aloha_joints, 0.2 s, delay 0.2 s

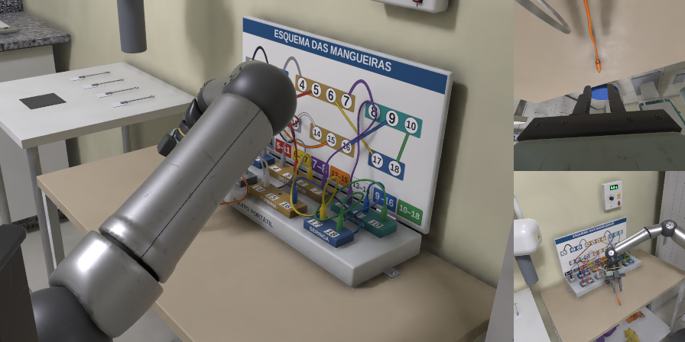R joints 40 59 56 79 -13 71 -101, 608 22 87, -18 55 -82, -95 -32 0, 28. Torso joints 457. Base. Camera -427 -232 639, 90 5 -43, 6 -100 1
[0.703, 1.035, 0.974, 1.376, -0.221, 1.234, -1.768, 0.26, 0.457, 0.000, 0.000, 0.000]

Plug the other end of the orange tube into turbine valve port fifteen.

[0.690, 1.093, 0.964, 1.404, -0.265, 1.170, -1.771, 0.21, 0.456, 0.000, 0.000, 0.000]
